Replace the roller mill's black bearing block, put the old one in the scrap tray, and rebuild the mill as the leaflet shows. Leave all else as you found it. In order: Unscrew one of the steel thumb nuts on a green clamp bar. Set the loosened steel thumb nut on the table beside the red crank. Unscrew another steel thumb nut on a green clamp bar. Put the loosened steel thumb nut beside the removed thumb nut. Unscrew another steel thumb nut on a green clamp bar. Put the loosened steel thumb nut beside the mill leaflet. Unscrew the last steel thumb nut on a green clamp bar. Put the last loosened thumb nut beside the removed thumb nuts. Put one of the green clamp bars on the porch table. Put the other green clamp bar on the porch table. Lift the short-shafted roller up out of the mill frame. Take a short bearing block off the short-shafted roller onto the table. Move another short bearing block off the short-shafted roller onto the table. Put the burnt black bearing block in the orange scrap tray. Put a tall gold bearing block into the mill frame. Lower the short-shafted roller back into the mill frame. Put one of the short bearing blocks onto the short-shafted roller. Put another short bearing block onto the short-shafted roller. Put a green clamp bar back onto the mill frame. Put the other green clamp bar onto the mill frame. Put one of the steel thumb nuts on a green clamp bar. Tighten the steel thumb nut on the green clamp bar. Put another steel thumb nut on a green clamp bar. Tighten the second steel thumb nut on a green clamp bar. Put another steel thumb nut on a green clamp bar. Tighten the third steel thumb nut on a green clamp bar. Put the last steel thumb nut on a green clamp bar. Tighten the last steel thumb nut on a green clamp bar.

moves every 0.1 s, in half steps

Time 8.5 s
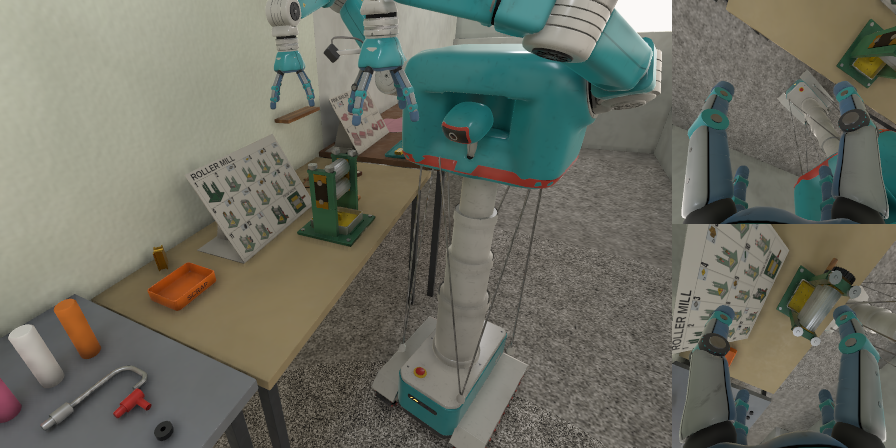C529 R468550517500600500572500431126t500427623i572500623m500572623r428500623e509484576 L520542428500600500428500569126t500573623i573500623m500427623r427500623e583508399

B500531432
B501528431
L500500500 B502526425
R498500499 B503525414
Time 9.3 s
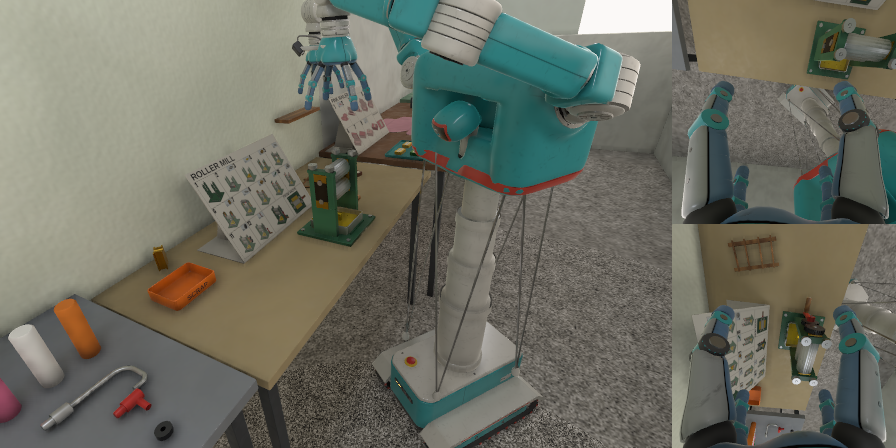C529 R486550560500600500542500409126t500427623i572500623m500572623r428500623e549484601 L502542458500600500458501591126t500573623i573500623m500427623r427500623e546508409

R499500502500502500500 L499500502500502500500 B507513400
B507510404
B507507408
R500500500 B508505411
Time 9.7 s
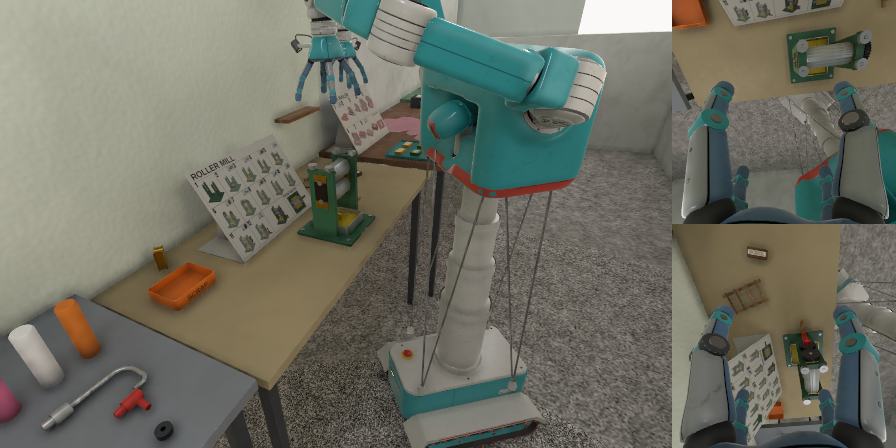C529 R506550583500600500517500401126t500427623i572500623m500572623r428500623e577484607 L495542481500600500483500598126t500573623i573500623m500427623r427500623e526508422

B509502415
B509500420
B508498426
B508496434
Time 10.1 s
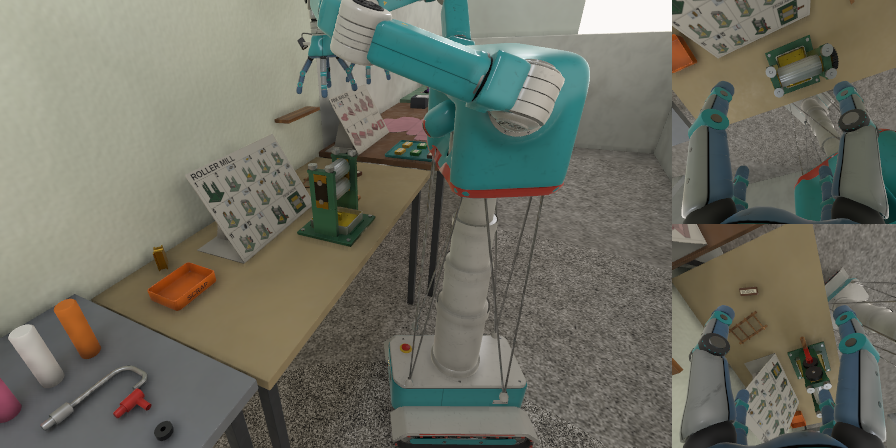C529 R527550599500600500494500400126t500427623i572500623m500572623r428500623e601484606 L494542502500600499505501600126t500573623i573500623m500427623r427500623e511508437

R500498500 B508494443
B507492452
R498500499 L500500500500498500500 B505491461
R500500500500498500500 B504490471
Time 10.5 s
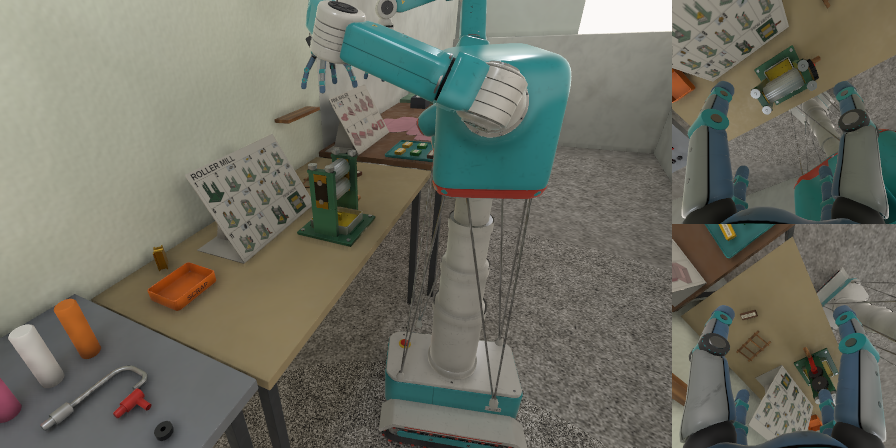C529 R544550608500600500478500402126t500427623i572500623m500572623r428500623e617484603 L495542518500600499522501598126t500573623i573500623m500427623r427500623e502508450

L501498498 B503488481
R498500499 B501487490
R497500497 L499500497 B500487497
hold
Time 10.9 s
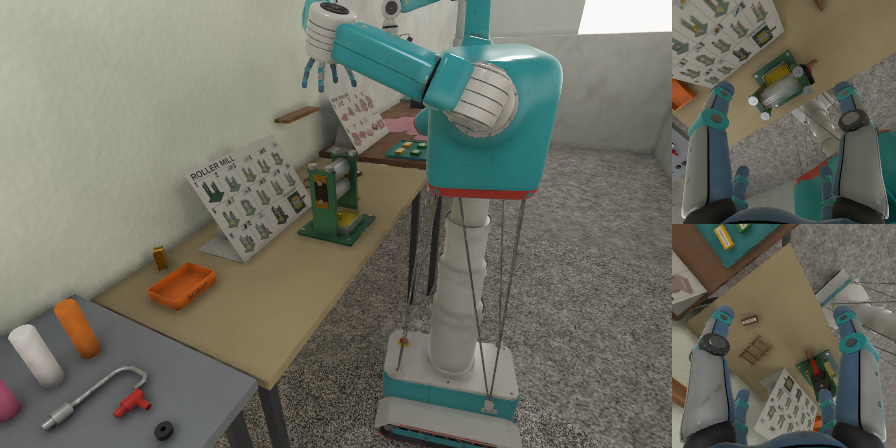C529 R548550611500600500473500404126t500427623i572500623m500572623r428500623e620484602 L495542523500600499526501596126t500573623i573500623m500427623r427500623e499508453

hold
hold
R502498501
hold
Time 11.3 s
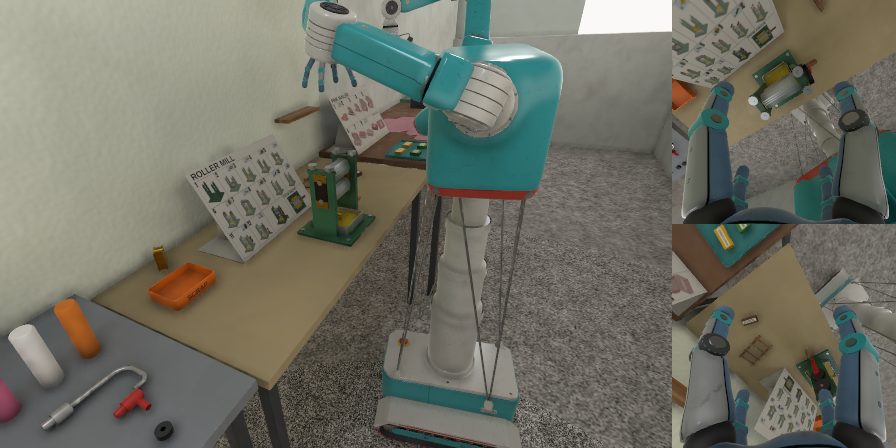C529 R548550610500600500473500404126t500427623i572500623m500572623r428500623e620484602 L495542523500600499526501596126t500573623i573500623m500427623r427500623e499508453

hold
hold
B500500500
R502500501
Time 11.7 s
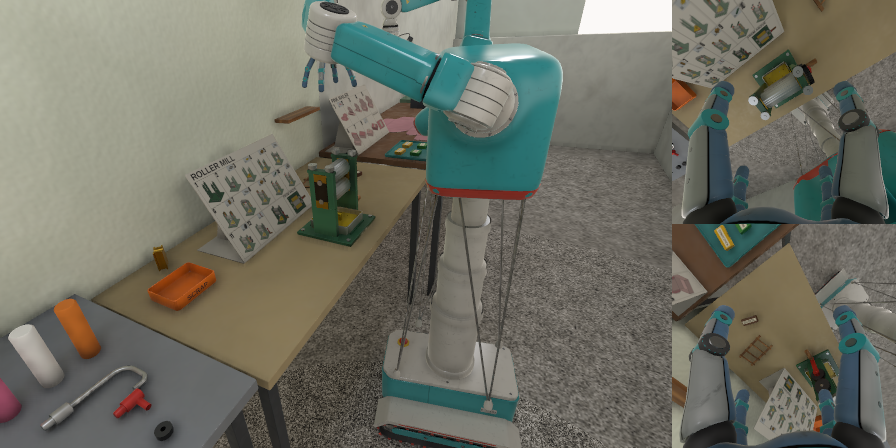C529 R548550611500600500473500404126t500427623i572500623m500572623r428500623e619484602 L495542523500600499526501597126t500573623i573500623m500427623r427500623e498508453

R500502500497502501500e508510509
R508504501494502504500e513520519
R513506500492504504500e517526525
R506510500492504504500e516532528
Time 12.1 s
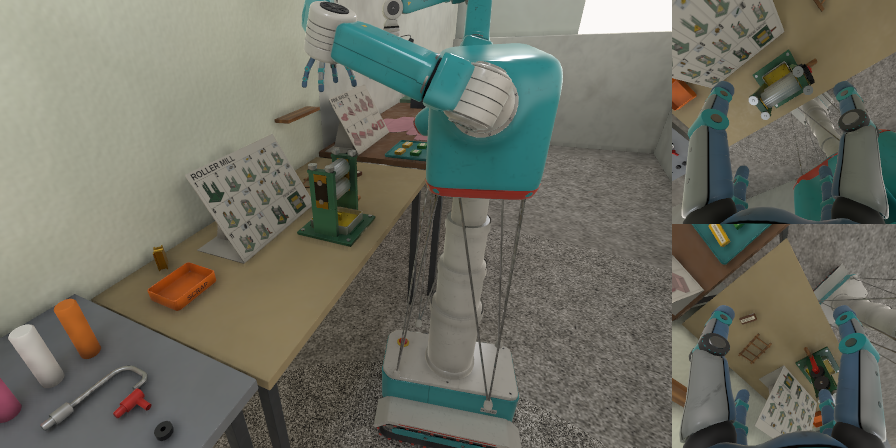C529 R549551611498600497472496404126t500427623i572500623m500572623r428500623e622487605 L495542523500600500526501597126t500573623i573500623m500427623r427500623e498508453

R501514496490504505500e516542535
R501518492488502505500e513548538
R498520487488500505500e504554541 L504498501
R492522480486498504500e494560544
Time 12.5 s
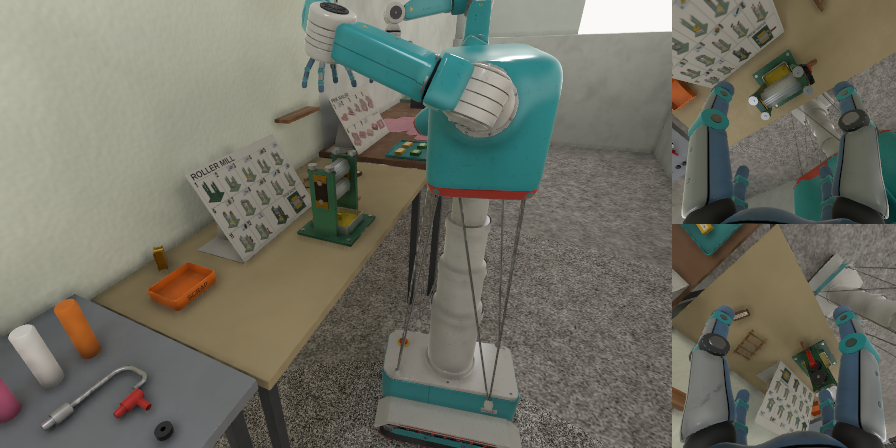C529 R549555609494599489470487405126t500427623i572500623m500572623r428500623e625497613 L495542523500600499526500597126t500573623i573500623m500427623r427500623e499508453

R483524474487494502500e483562547
R476526465489492501500e470562547
R472522457492488499500e457560543
R470518450494486500500e446554537
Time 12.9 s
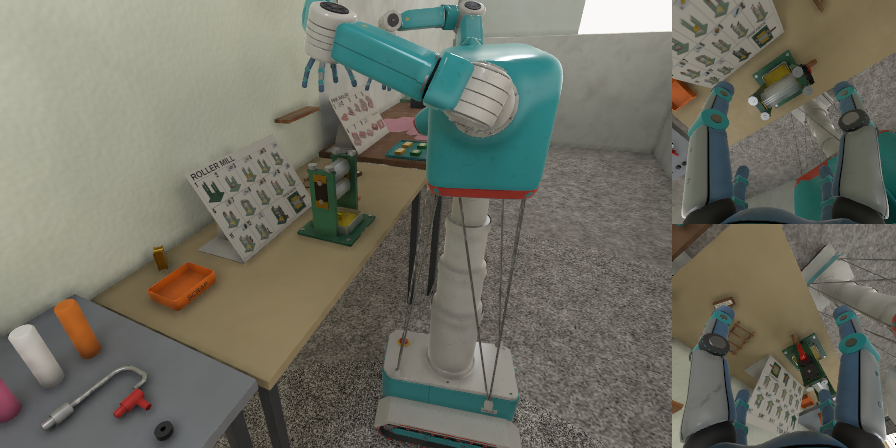C529 R544560602494598480476479405126t500427623i572500623m500572623r428500623e619511623 L495542523500600499526501597126t500573623i573500623m500427623r427500623e499508453

R467516445498484499500e436546530
R466512443503482499500e427534523
R465504438506478500500e417526515
R470502438509478499500e417518509
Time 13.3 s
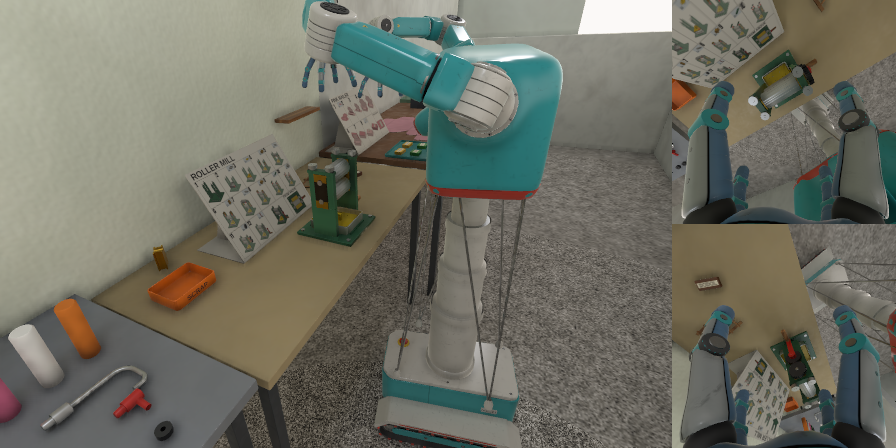C529 R536563589498598480489480403126t500427623i572500623m500572623r428500623e603519628 L495542523500600499526501597126t500573623i573500623m500427623r427500623e499508453

R474498443511480499500e420504499
R477496446513482500500e424496494 L503498499
R480494451515484500500e430492490
R483492457516484503500e437488486
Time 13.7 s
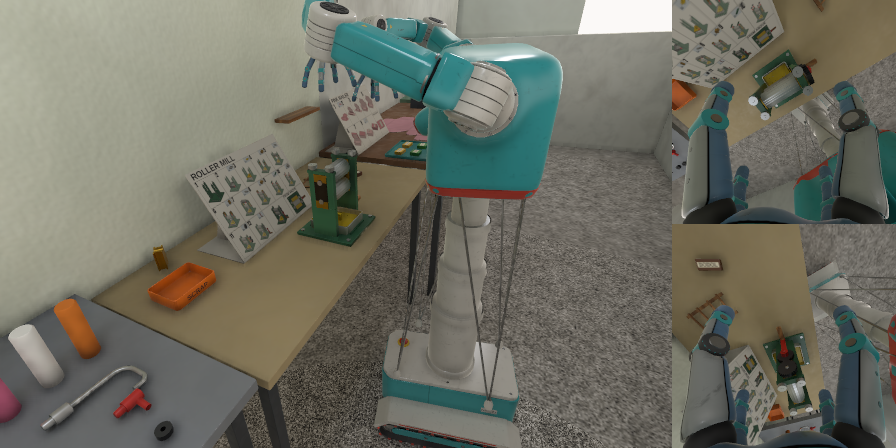C529 R531563578501599489502489401126t500427623i572500623m500572623r428500623e587519628 L495542523500600499526501596126t500573623i573500623m500427623r427500623e499508453

R486492464514486502500e448486485
R492494472512490502500e462486488
R496494480510492503500e471486486
R498494487508494502500 L503498499
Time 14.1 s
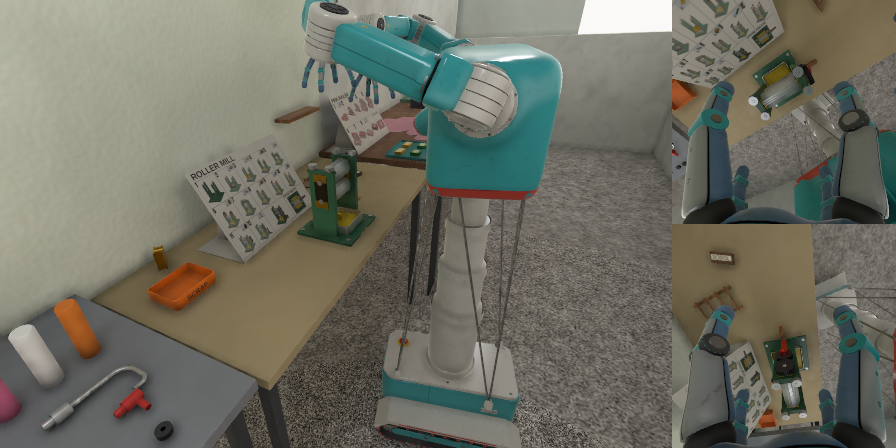C529 R528562572500600498511498401126t500427623i572500623m500572623r428500623e578516625 L495542523500600499526501596126t500573623i573500623m500427623r427500623e499508453

R500496494
hold
hold
hold
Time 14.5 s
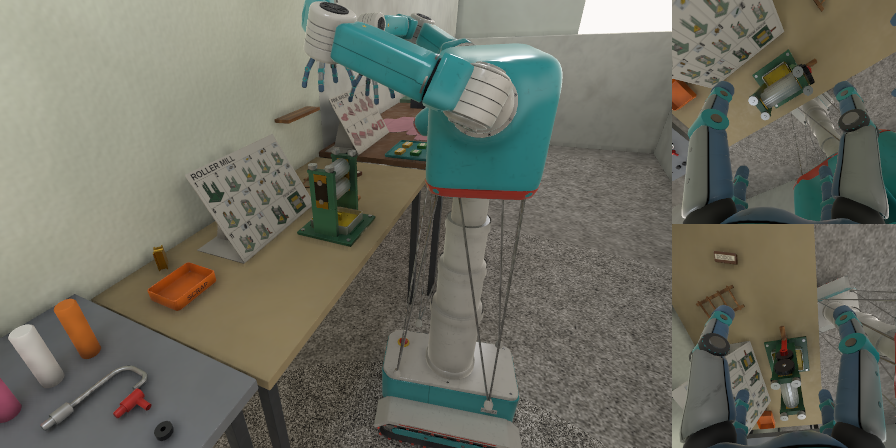C529 R528562571500600500512500401126t500427623i572500623m500572623r428500623e576515624 L495542523500600499526501596126t500573623i573500623m500427623r427500623e499508453

R501498498
R503498499
hold
R503498499
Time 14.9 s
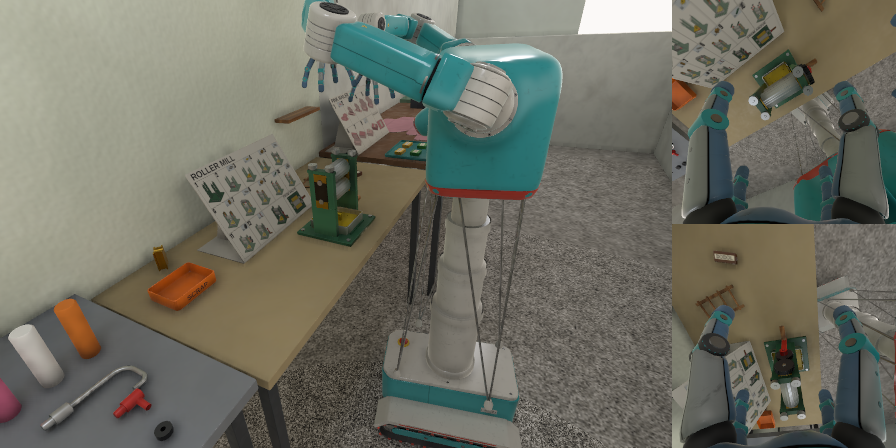C529 R528562571500600500512500401126t500427623i572500623m500572623r428500623e576515624 L495542523500600499526501596126t500573623i573500623m500427623r427500623e499508453

hold
hold
L498500493501506503500t500497500i497500500m500503500r503500500
Rt500504500i496500500m500496500r504500500 L494502487501512504500t500489500i489500500m500511500r511500500e495492484
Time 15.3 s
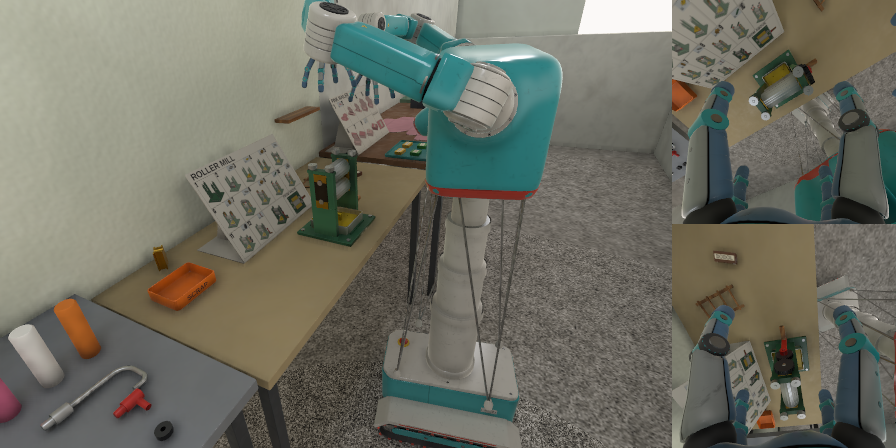C529 R528562571500600500512500401126t500427623i572500623m500572623r428500623e576515624 L494542522499600500528500596126t500572623i572500623m500428623r428500623e498508453

R499502491t500512500i488500500m500488500r512500500 L488506477499520508500t500488500i488500500m500512500r512500500
R493508481 L484508472500528513500t500492500i494500500m500506500r506500500
R487514468500502500500t500510499i490500499m500490499r510500499 L479508466500532513500t500490502i484500502m500516502r516500502
R480520458t500506499i490500499m500490499r510500499 L478508465498534514500t500503500i498500500m500502500r502500500
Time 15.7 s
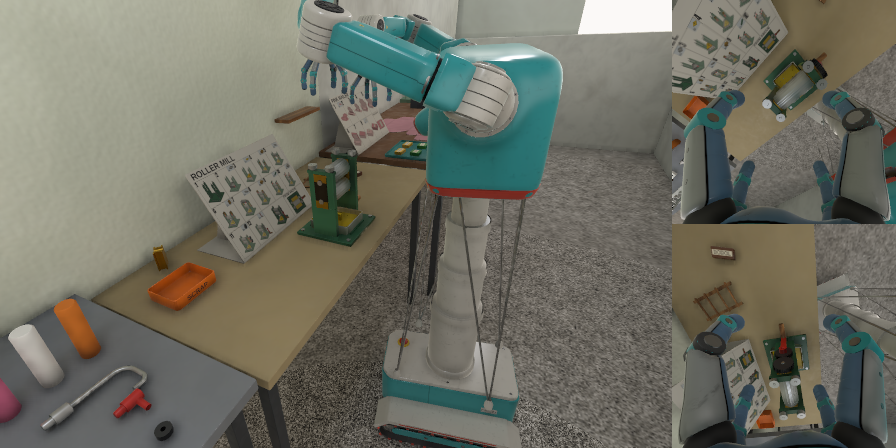C529 R527563569500600500512500401109t500439623i561500624m500561624r439500624e572516623 L491544518493600500543503590108t500560624i561500624m500439624r439500624e495507446

R477526448t500505500i489500500m500489500r511500500 L479508466498534514500t500502499i499500499r501500499
R473530441500502500500t500505500i488500500m500488500r512500500 L479510466496534513500t500501498m500496498
R472532438t500506500i487500500m500487500r513500500 L478510464496532513500t500487500i481500499m500519499r519500499
R472532438499502502500t500508500i488500500m500488500r512500500 L478510464495532515500t500470498i458500493m500542493r542500493
